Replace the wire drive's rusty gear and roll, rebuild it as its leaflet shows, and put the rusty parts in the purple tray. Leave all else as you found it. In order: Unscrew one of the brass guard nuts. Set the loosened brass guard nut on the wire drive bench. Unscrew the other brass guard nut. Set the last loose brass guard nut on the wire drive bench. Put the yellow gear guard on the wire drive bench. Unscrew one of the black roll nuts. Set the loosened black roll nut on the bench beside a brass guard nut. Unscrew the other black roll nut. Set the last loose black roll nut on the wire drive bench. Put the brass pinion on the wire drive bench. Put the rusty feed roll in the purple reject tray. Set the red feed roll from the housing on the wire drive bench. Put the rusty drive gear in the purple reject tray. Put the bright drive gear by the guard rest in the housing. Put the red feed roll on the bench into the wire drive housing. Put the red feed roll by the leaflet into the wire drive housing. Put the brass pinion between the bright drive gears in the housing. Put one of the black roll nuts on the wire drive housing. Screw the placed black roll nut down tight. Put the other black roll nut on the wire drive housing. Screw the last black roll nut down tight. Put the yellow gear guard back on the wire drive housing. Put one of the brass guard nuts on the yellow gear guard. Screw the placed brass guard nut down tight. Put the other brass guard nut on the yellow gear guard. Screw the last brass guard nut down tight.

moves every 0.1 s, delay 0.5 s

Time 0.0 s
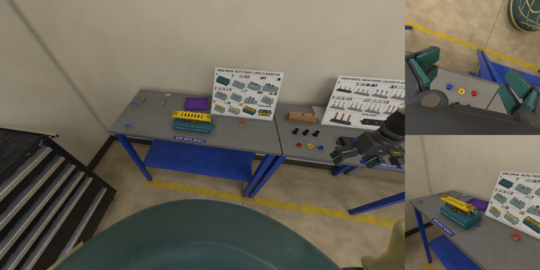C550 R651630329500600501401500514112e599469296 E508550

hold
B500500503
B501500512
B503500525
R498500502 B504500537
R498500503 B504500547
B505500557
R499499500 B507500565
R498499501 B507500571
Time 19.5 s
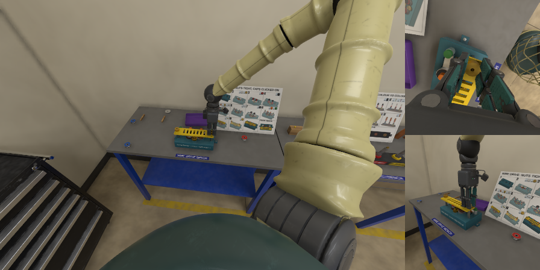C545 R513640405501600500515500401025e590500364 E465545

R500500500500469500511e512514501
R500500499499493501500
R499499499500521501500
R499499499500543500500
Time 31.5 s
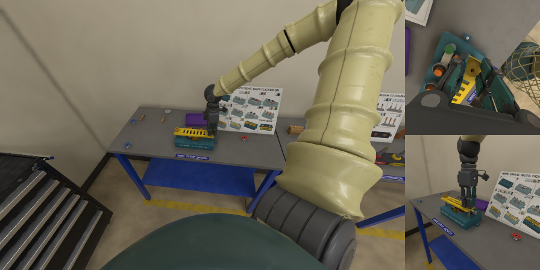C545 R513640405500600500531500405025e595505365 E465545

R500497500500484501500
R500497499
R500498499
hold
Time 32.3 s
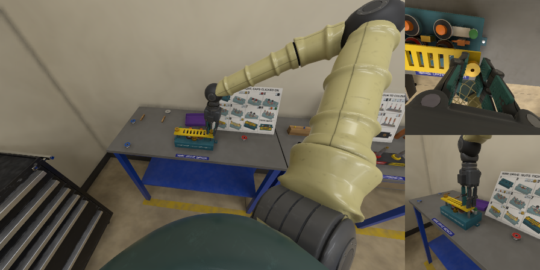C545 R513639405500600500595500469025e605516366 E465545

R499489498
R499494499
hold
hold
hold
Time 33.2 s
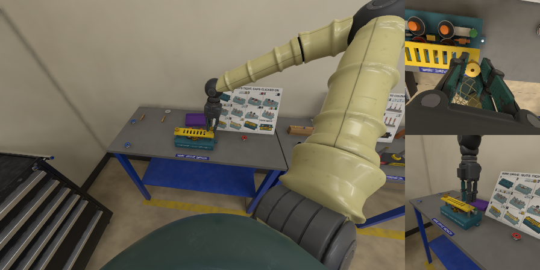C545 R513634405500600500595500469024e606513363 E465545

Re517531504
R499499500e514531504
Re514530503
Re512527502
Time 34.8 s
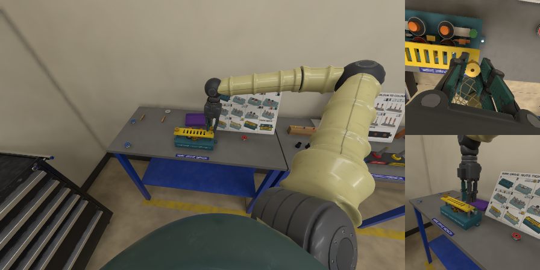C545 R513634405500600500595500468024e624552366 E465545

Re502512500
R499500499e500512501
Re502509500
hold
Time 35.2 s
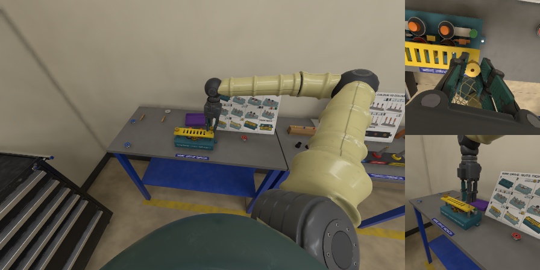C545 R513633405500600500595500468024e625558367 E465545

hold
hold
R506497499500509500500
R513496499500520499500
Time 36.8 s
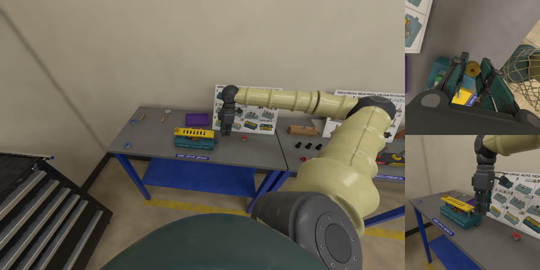C545 R534644403500600499488499401024e641574352 E465545

R500524499501517500500
R499520500501506500500
R500515499
R500510499
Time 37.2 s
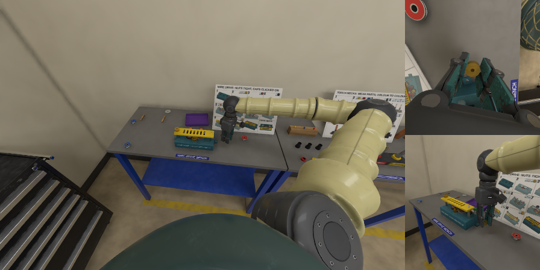C545 R536658403500600499429500430024e641575352 E465545

hold
hold
hold
R499500499500500500515
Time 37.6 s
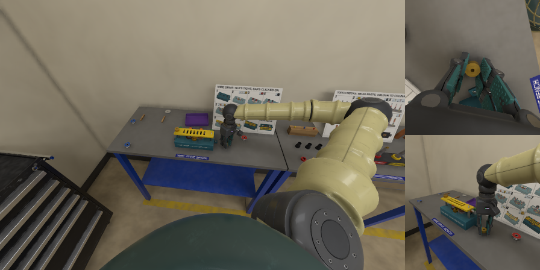C545 R536667403500600500419500441024e639575354 E465545

R499500499500500500513
hold
R500499500
R500494500
R500484500
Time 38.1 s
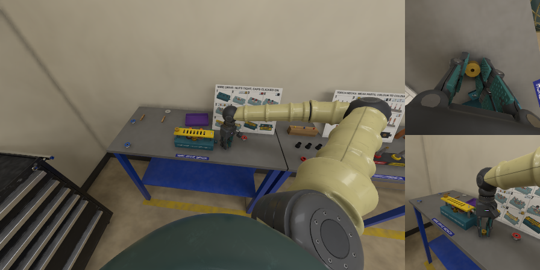C545 R536668403500600500419500441024e639575354 E465545

R499473499500504500500
R498465500500511500500
R495459501500519500500
R491454501500526499500
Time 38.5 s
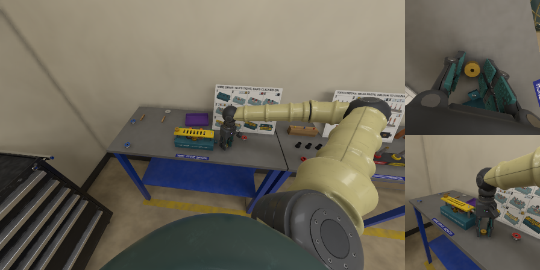C545 R536668403500600500419500441038e639575354 E465545

R484452501500530499500
R476454502500532500500
R467460503499532500500e478482524
R460468504499531499500e470479530
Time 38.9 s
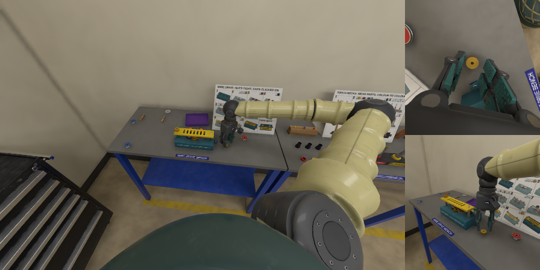C545 R535656403500600500413500451038e641575351 E465545

R454477505500531499504
R451483505500531500500
R449490504500531500500
R448496505500531500500
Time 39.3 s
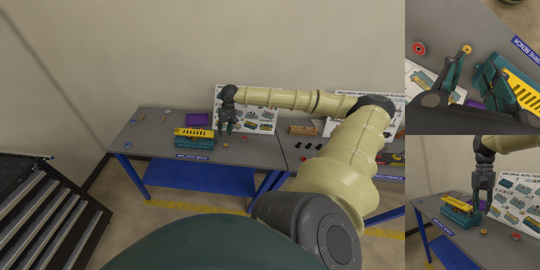C545 R528635404499600500400499494038e636569358 E465545

R448501505500531500500
R448505505501531500500e454485525
R449508505501531501500e453490523
R450511505501531501500e452492521
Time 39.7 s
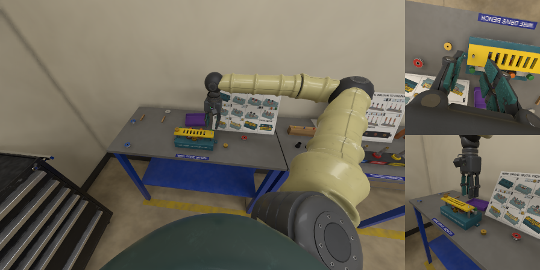C545 R508626406500600500408500540042e619558372 E465545

R454511505501528501500e454494518
R460512503500524501500
R470510503500520501500
R480507502501514501500
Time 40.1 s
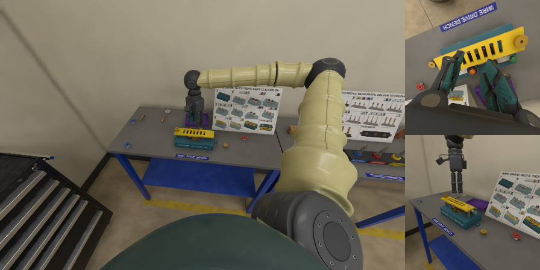C545 R485627409501600500437501578042e597551383 E465545

R489504501501508501500
R495501500
R499500500
hold
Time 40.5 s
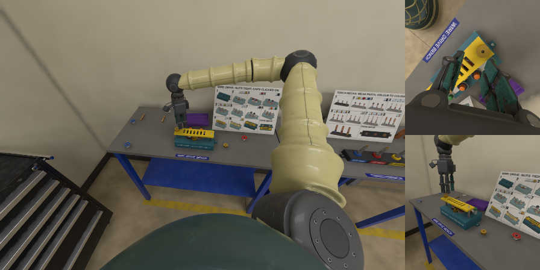C545 R467632411501600499472501596042e580548390 E465545

hold
R500507499
R501514499e498509502
R501516500
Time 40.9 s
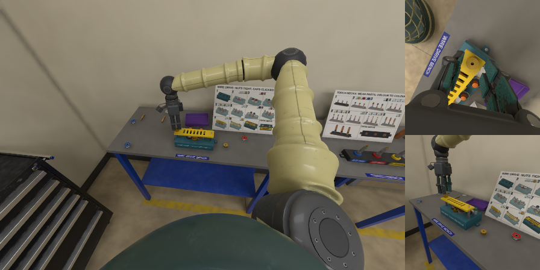C545 R462634412500600500482500598042e577548391 E465545

R501514500
R500507499
hold
hold
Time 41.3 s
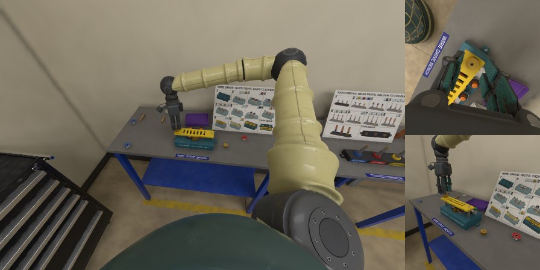C545 R462636412500600500482500598042e577549391 E465545

R500500500500500500476
hold
hold
hold
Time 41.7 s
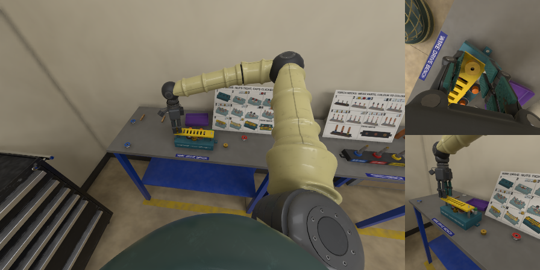C545 R462640412500600500482500598042e576551391 E465545

hold
hold
R500500500500479500500
R500500500500457500500e499504501
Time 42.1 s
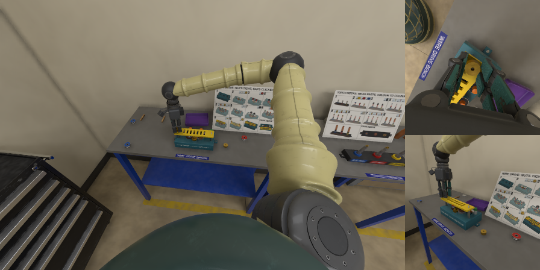C545 R463640412500600500482500598026e576551392 E465545

R500500500500448500500
R500500500500448500500e502503500
R500500499500448500500e502504500
R500500499500448500500e503504500
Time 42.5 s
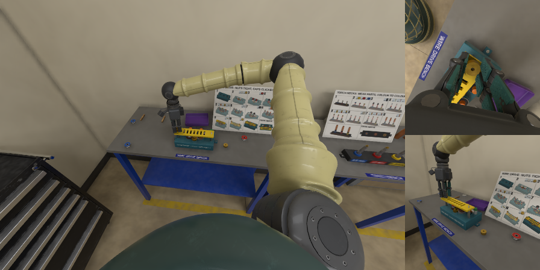C545 R462640412500600500470500595025e576551392 E465545

R500500499500448500500
R500500499500448500500e503503500
R500500499500448500500
R501500499499449501500e503505500
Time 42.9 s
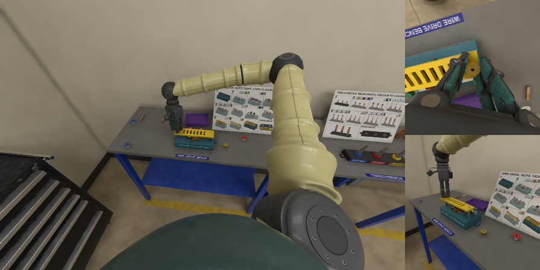C545 R462640412500600500411500546025e577552392 E465545

R501500499499449501500
R501500499500448500500e503504500
R501500499500448500500
R501500499500448500500e502504500
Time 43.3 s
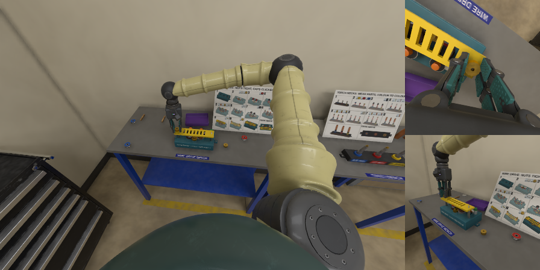C545 R462640412500600500402500480025e577553392 E465545

R501500499500448500500
R501500499500448500500e502503500
R501500500500448500500
R501500500499448500500e502503500
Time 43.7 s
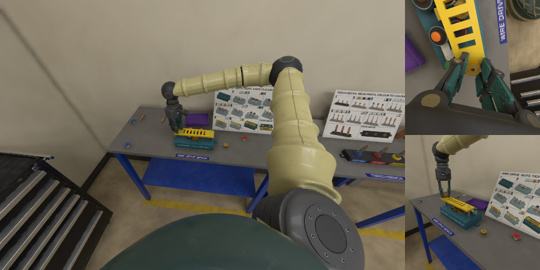C545 R462640412500600500453500412025e577555392 E465545

R501500500500448500500e503505500
R501500500500449500500
R501500500500448500500e502502500
R501500500500448500500
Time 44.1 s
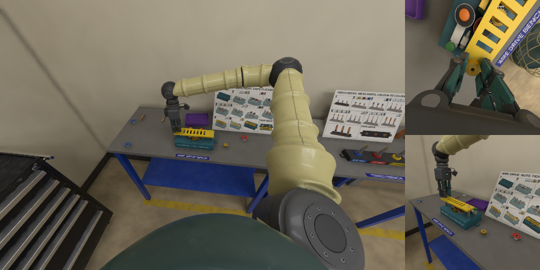C545 R462640412500600500529500404025e578556392 E465545

R501500500500448500500e502504500
R501500500500447500500
R501500500500448500500e501502500
R501500500500448500500
